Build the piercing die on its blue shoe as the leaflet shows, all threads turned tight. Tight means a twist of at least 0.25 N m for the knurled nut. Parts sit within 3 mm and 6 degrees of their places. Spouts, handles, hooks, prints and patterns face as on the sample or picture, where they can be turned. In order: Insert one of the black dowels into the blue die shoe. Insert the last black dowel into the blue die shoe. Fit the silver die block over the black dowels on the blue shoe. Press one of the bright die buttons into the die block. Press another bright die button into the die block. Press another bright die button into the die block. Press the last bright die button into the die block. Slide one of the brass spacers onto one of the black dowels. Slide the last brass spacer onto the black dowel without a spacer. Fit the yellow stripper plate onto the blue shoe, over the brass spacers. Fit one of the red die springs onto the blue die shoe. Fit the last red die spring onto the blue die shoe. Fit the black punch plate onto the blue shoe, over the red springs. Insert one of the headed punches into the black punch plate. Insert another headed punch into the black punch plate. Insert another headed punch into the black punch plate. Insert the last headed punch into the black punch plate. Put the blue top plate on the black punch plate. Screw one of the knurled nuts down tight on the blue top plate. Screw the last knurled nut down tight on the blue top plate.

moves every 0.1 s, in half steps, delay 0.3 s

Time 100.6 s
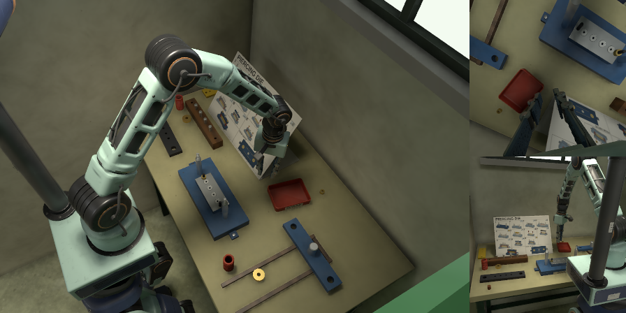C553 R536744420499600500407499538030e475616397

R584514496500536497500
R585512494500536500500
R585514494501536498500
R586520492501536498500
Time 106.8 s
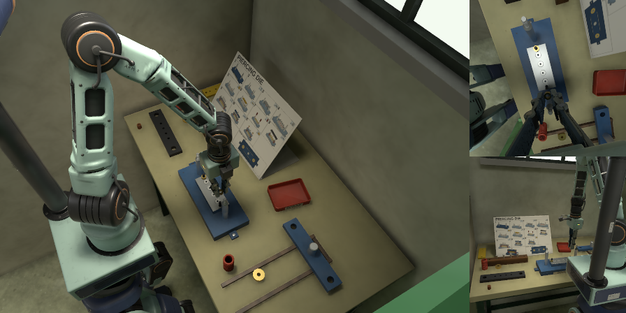C553 R493738396500600500589500546016e440598391

R500506500
R500504500
hold
hold
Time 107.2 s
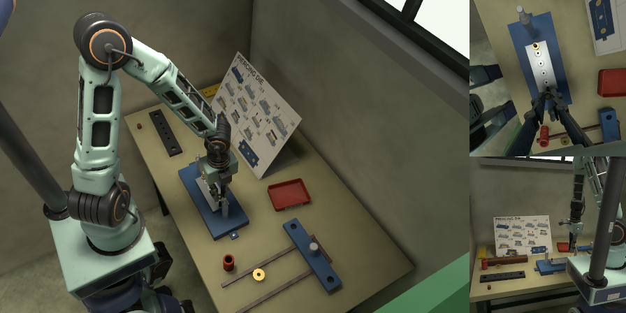C553 R493741396500600500589500546016e442600394

hold
R500506500
R502514501
R502520501
R500524500
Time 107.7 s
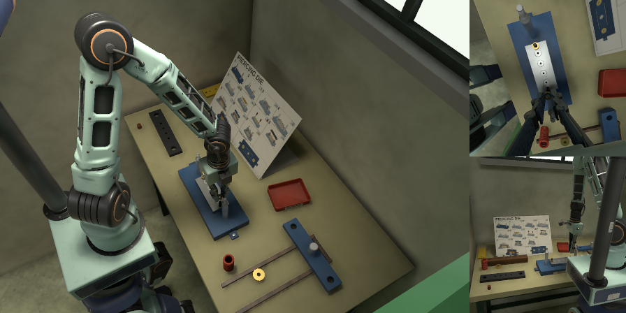C553 R493742396500600500589500546016e443600394

R500520500
R500516500
R500512500
R500508500
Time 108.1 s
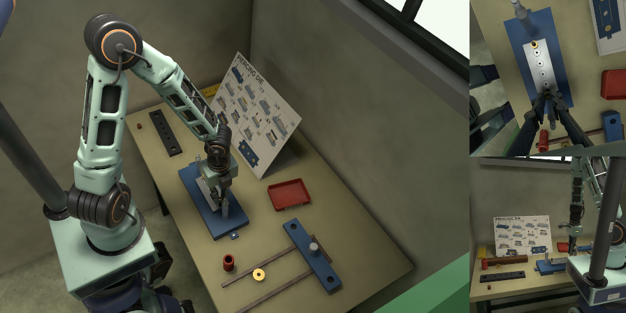C553 R493747396500600500589500546016e446602397

R500508500
R500510500
hold
hold
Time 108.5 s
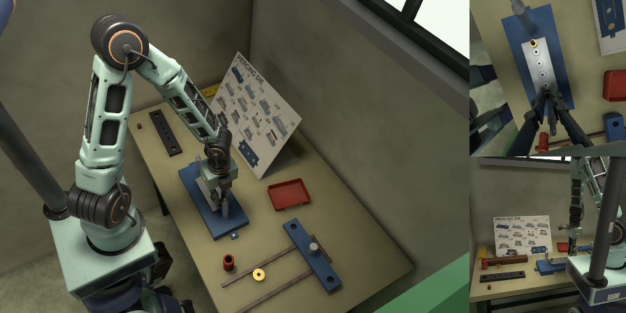C553 R493749396500600500589500546016e448603398

hold
R500508500
R500518500
R500520500
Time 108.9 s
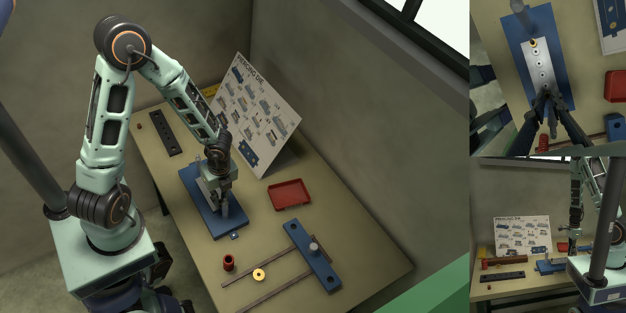C553 R493750396500600500589500546016e449604399

R500516500
R500510500
R500508500
R500504500
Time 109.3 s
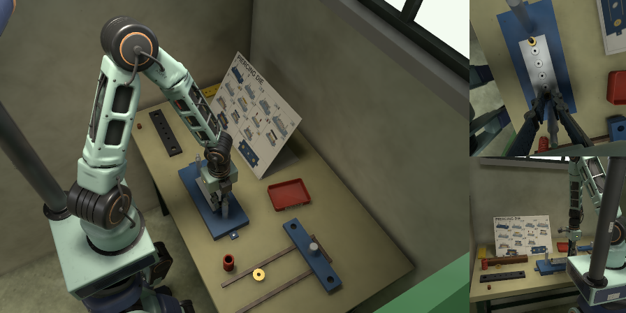C553 R493754396500600500589500546016e453606400

hold
hold
R500502500
R500500500500500500510
hold
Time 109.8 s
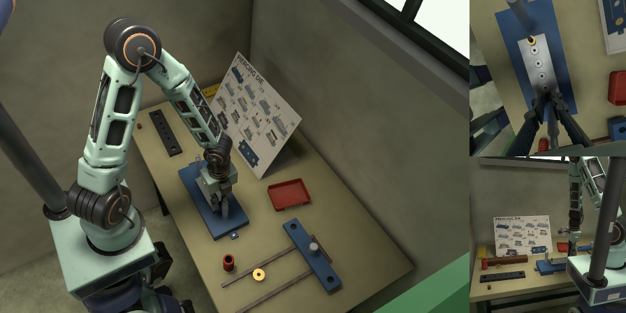C553 R493754396500600500589500546016e453606400

hold
hold
hold
hold
R500488500
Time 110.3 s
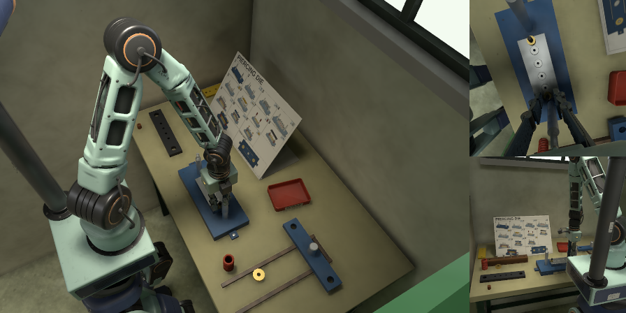C553 R493754396500600500589500546026e453606400

R500474500
R500456500e457482492
R500442500e445476484
R500424500e439466462
R498416499497500500500e439464445
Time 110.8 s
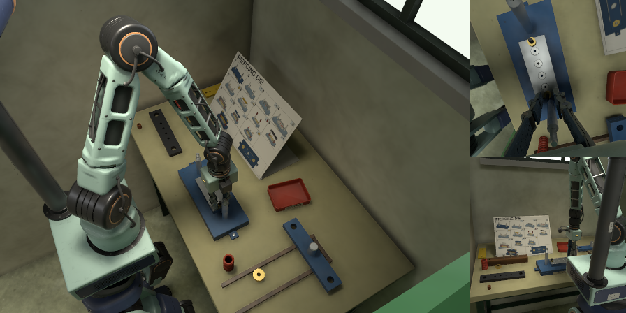C553 R493750396500600500589500545026e448603398

R498420499e449468440
R501434498e465476446
R503454500
R502470501
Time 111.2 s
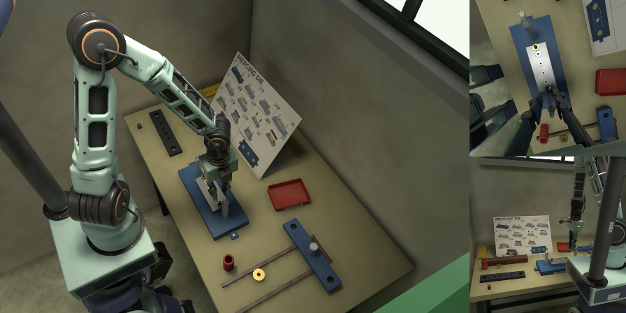C553 R493734396500600500589500546026e435596387

R502484501
hold
hold
hold
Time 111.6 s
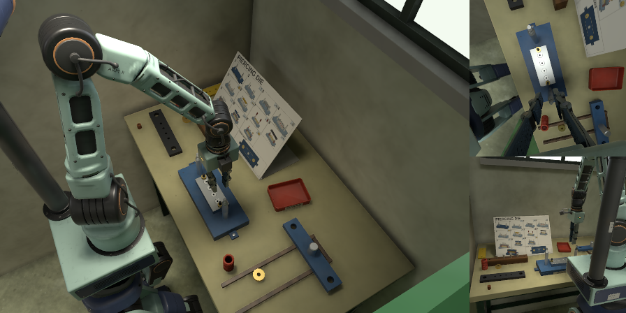C553 R493724396500600500589500546026e432593380

B500501500
B500505500
B500510500
B500516500
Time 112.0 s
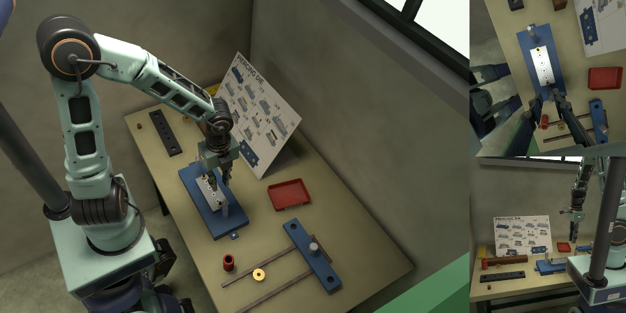C553 R493724396500600499589500546026e432593380

B500521500
B501525500
B501528500
R500500500 B501532500
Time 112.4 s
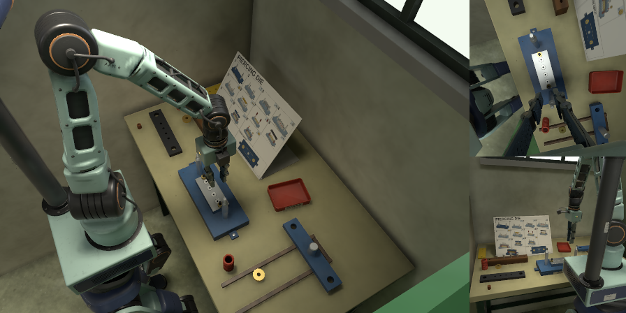C553 R490724402500600499589500546026e429593386

B500534500
B500535500
B500535500
B501536500
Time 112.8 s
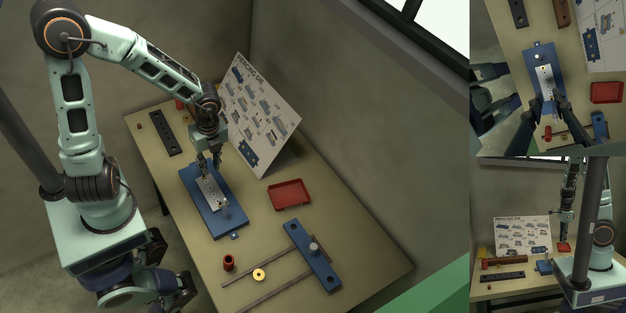C553 R484724415500600499589500546026e423593398

B501534500
B501532500
B500530500
B500527500
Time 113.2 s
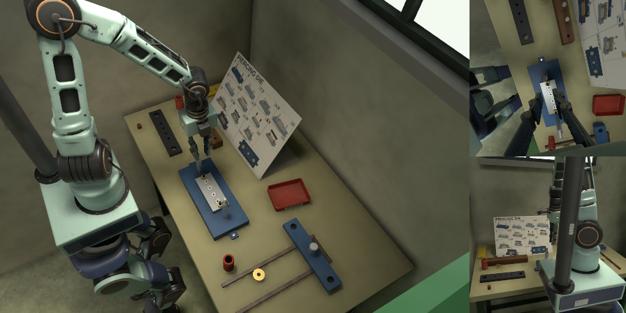C553 R477724428500600499589500546026e416593412

B500522500
B500517500
B500512500
B500507500
